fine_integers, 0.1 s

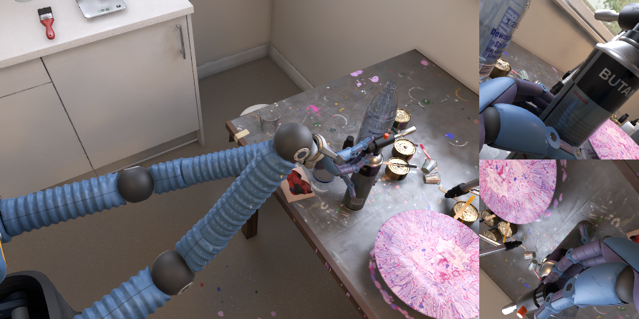R 1160 -181 271, 100 -2 -2, -3 -13 -99, 27, tips 12 19 145, 24 61 143, 6 61 143, -10 53 137. L 1184 -193 104, 10 -99 -14, -100 -10 0, 66, tips 15 1 144, 22 -80 142, 6 -81 142, -10 -84 137. Camera 573 -611 1033, 30 56 -78, 88 -48 -1
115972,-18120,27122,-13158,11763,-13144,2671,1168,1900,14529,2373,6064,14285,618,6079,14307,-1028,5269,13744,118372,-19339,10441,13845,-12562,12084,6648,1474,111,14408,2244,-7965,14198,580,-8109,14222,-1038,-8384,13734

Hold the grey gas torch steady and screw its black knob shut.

116014,-18123,27165,-13075,11702,-13141,1354,1185,2008,14543,2373,5962,14293,533,5977,14306,-1029,5263,13746,118380,-19350,10575,13853,-12575,12046,5547,1474,11,14409,2244,-7865,14198,580,-8009,14222,-1038,-8284,13733
